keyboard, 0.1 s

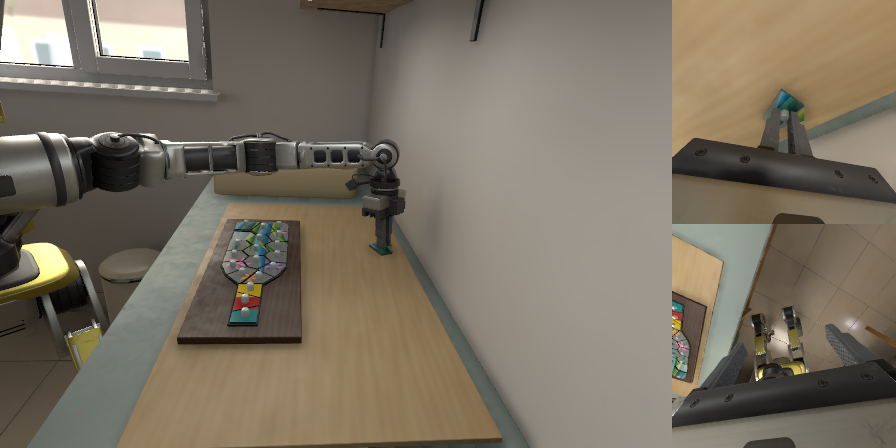R -459 99 300, 0 100 0, -71 0 -71, 110. L 141 400 844, 9 99 -8, 66 1 75, 12. Base. Camera 431, 3 39 92, 100 -7 0

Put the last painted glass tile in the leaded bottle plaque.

L> x12
